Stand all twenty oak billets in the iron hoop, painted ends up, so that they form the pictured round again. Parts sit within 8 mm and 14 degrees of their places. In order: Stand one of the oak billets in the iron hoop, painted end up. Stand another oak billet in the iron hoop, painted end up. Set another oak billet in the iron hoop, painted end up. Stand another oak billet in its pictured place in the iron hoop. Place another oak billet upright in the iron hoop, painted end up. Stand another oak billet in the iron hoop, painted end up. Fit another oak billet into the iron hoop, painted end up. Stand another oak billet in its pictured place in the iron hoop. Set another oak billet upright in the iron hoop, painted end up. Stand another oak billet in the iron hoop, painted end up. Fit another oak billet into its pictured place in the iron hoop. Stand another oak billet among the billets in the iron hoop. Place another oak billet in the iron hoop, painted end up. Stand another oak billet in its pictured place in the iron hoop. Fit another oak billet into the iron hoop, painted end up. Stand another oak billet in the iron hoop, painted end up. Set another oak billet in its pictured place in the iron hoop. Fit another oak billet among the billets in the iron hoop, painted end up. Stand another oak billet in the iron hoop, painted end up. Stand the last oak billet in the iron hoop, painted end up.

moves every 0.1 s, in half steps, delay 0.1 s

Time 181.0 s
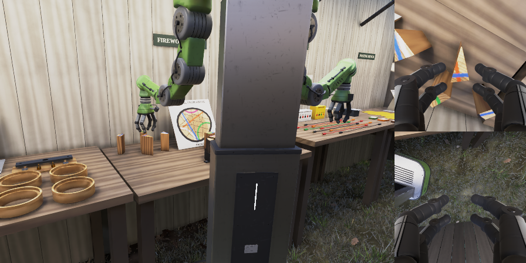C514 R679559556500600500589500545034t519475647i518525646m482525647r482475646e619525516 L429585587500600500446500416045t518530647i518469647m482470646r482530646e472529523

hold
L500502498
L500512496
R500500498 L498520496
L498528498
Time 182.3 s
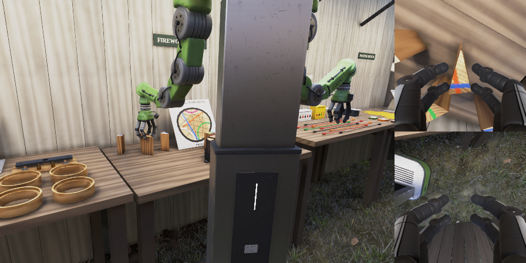C514 R679559556500600500589500545034t519475647i518525646m482525647r482475646e619525516 L429594587500600500445500416033t518524647i518475647m482474646r482526646e472532522

Lt500495500i500505500m500499500r500501500
Lt500495500i500505500m500499500r500501500
Lt500495500i500505500
Lt500495500i500505500
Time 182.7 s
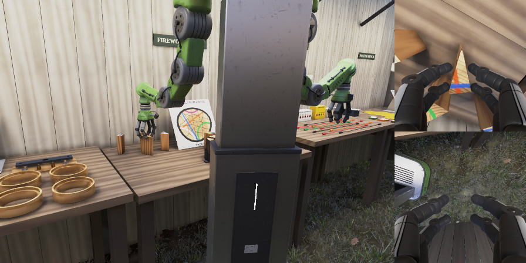C514 R679559556500600500589500545034t519475647i518525646m482525647r482475646e619525516 L429594587500600500445500416021t518518647i518481647m482474647r482526647e472531522

Lt500495500i500505500
Lt500495500i500505500
Lt500498499i500503499m500504499r500497499
Lt500494497i500510496m500511497r500489497
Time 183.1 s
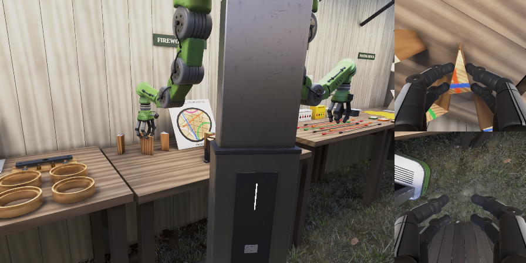C514 R679559556500600500589500545034t519475647i518525646m482525647r482475646e619525516 L429594587500600500445500416014t518514647i518484647m482474647r482526647e472531522

Lt500489495i500517492m500518495r500482495
Lt500487494i500520491m500519494r500481494
Lt500487494
Lr500481494
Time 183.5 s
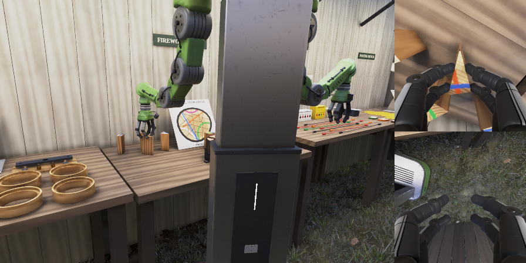C514 R679559556500600500589500545034t519475647i518525646m482525647r482475646e619525516 L429594587500600500445500416011t518513646i518485646m482477646r482523646e472532522

Lt500487494
Li500520491m500519493
Lm500520493r500480493
L500496498
L500482498
L500460498
L500422498
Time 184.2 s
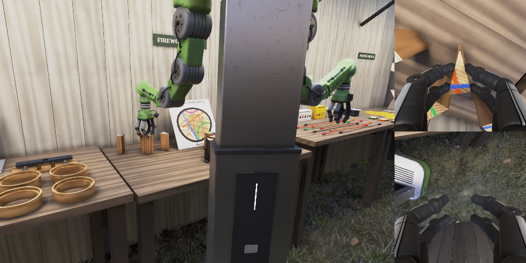C514 R679559556500600500589500545034t519475647i518525646m482525647r482475646e619525516 L429590587500600500445500416011t518513646i518486646m482477646r482523646e472531522

L502388498
L510372499500504500500
L524382501498510498500
L557418503498524498500
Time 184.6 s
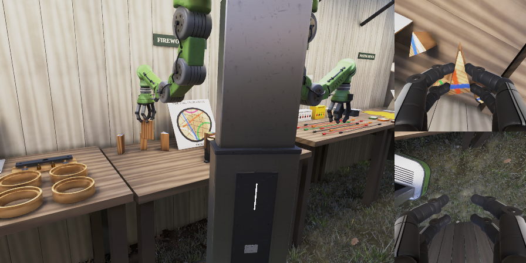C514 R679559556500600500589500545034t519475647i518525646m482525647r482475646e619525516 L432565587500600501442500418011t518513646i518486646m482477646r482523646e471523524

L589456505500540500500
L615482504500550500500
L631494500498558498500
L636498493498562498500
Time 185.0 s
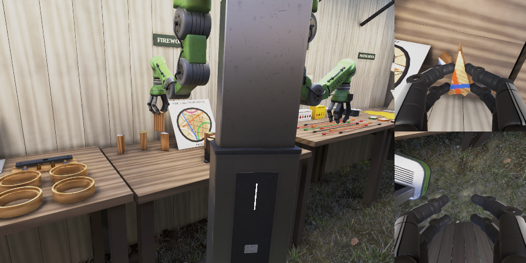C514 R679559556500600500589500545034t519475647i518525646m482525647r482475646e619525516 L455559588499600501417500444011t518513646i518486646m482477646r482523646e482522520

L635500487500562498500
L633500480500564498500
L632500474500566498500
L629500470500566498500
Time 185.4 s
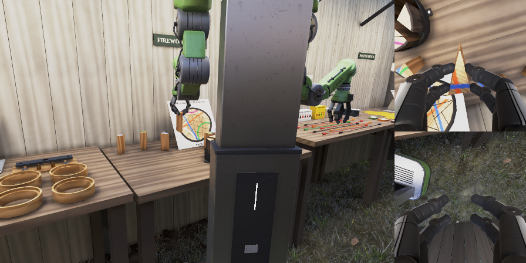C514 R679559556500600500589500545034t519475647i518525646m482525647r482475646e619525516 L485559585499600501401499489011t518513646i518486646m482477646r482523646e491522511

L629500464498566498500
L628500458498568498500
L623500455500568498500
L609502452500562498500
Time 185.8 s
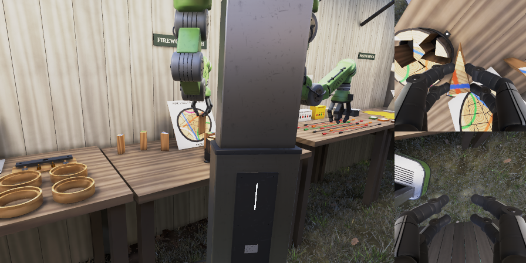C514 R679559556500600500589500545034t519475647i518525646m482525647r482475646e619525516 L513559576499600500408499538011t518513646i518486646m482477646r482523646e497521505

L589504457500552498500
L557510471500536498500
L528514484500518498500
L509510493
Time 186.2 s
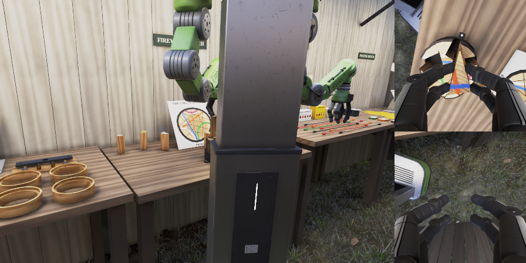C514 R679559556500600500589500545034t519475647i518525646m482525647r482475646e619525516 L527561570499600501422499562011t518513646i518486646m482477646r482523646e499522502

L501502496500502498500
hold
hold
L496504499500504498500
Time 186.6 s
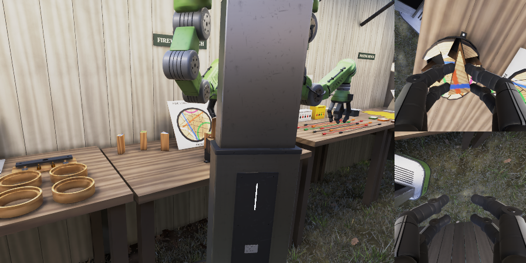C514 R679559556500600500589500545034t519475647i518525646m482525647r482475646e619525516 L527562570500600500422500563011t518513646i518486646m482477646r482523646e499523501

L496510499500506496500
L496510499
L498506498
L498504498
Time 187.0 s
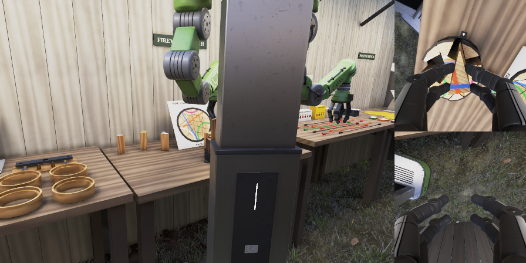C514 R679559556500600500589500545034t519475647i518525646m482525647r482475646e619525516 L527564570502600500424501565011t518513646i518486646m482477646r482523646e498524501

hold
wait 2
L498500496
L498506496
L498510498
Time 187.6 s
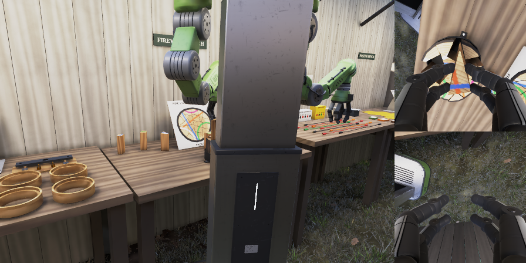C514 R679559556500600500589500545034t519475647i518525646m482525647r482475646e619525516 L527565570501600500424501565011t518513646i518486646m482477646r482523646e498525501

L498510498
L498512496
L500498498500500500500
hold
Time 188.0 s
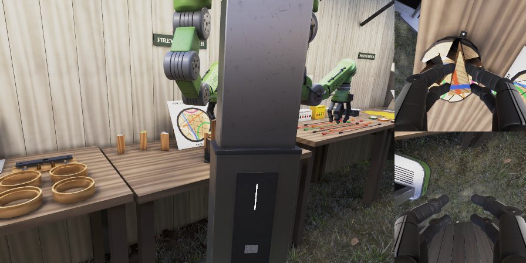C514 R679559556500600500589500545034t519475647i518525646m482525647r482475646e619525516 L527565570502600500424501565011t519513646i518486646m482477646r482523646e498525501

hold
L498498498
hold
hold
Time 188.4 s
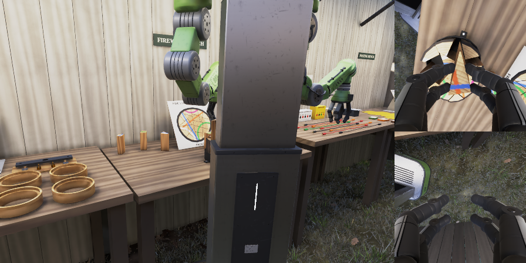C514 R679559556500600500589500545034t519475647i518525646m482525647r482475646e619525516 L527565570502600500424501565011t519513646i518486646m482477646r482523646e498525501

L498500496
L498504496
L498508496
L498512496500500502500
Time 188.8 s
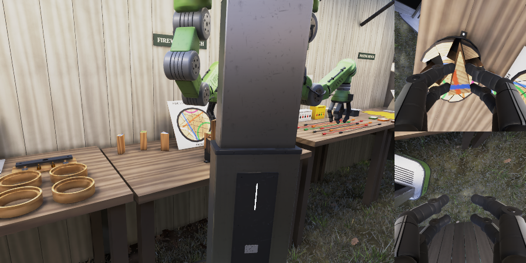C514 R679559556500600500589500545034t519475647i518525646m482525647r482475646e619525516 L527566570502600501424501565011t519513646i518486645m482477646r482523646e498525501

L498498498500500500500
hold
hold
hold
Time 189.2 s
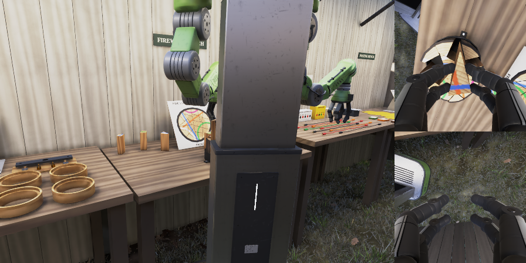C514 R679559556500600500589500545034t519475647i518525646m482525647r482475646e619525516 L527566570502600501424501565011t519513646i518486645m482477646r482523646e498525501

hold
hold
L500492496
L500486496
L498484498
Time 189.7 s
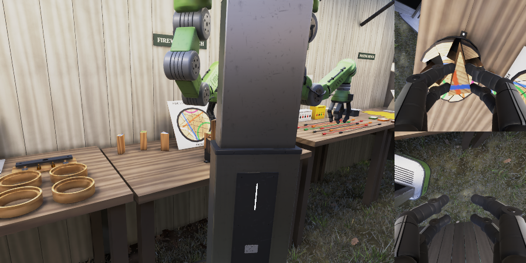C514 R679559556500600500589500545034t519475647i518525646m482525647r482475646e619525516 L527564570502600501424501565011t519513646i518486645m482477646r482523646e498525501

L498484498
L498488498
hold
hold
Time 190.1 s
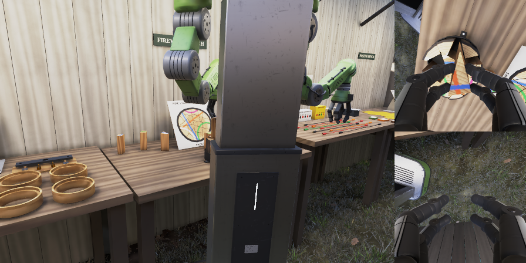C514 R679559556500600500589500545034t519475647i518525646m482525647r482475646e619525516 L527562570502600501424501565011t519513646i518486645m482477646r482523646e498523501

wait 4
L498498498
hold
hold
L498500498502496500500
L496500497502490498500i500518492
L495500495503482494500
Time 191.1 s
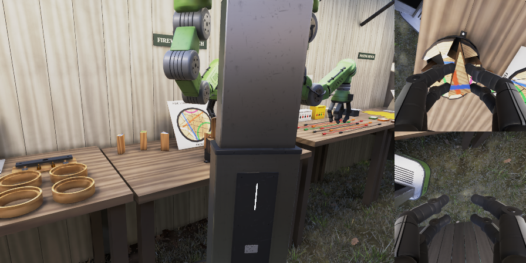C514 R679559556500600500589500545034t519475647i518525646m482525647r482475646e619525516 L526562570502600502422501563011t519513646i518486645m482477646r482523646e498524501

L493500495503474494500
L493500495505470491500
L493500495505470491500
L491500495505470491500e492512481
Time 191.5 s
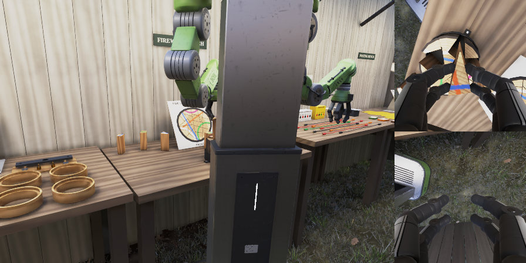C514 R679559556500600500589500545034t519475647i518525646m482525647r482475646e619525516 L525563569508600506411504545011t519513646i518486645m482477646r482523646e496528498

L493500495505472491500
L495500495503480494500
L496500497504488498500
L498500498502494498500
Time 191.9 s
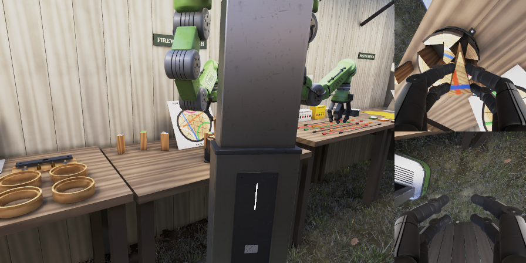C514 R679559556500600500589500545034t519475647i518525646m482525647r482475646e619525516 L525563569511599510405507530011t519513646i518486645m482477646r482523646e495530495

hold
hold
hold
L500498496500502504500
